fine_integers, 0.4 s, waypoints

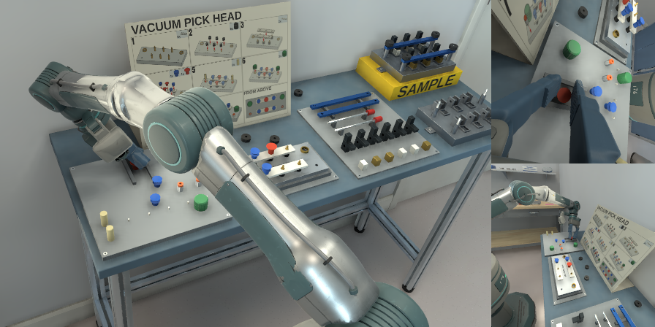R 658 102 29, -28 -58 -77, -95 6 30, 22. Camera -151 403 824, 60 -44 -67, -51 -86 11
65778,10215,2871,17796,-17087,2743,2183

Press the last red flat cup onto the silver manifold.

65773,10298,3451,17804,-17104,2745,1370
